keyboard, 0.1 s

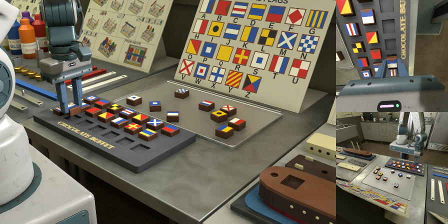R -238 370 884, 0 100 1, -67 0 -74, 29. Camera 423, -1 41 91, 100 2 0

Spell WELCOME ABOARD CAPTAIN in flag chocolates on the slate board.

> f5 x29
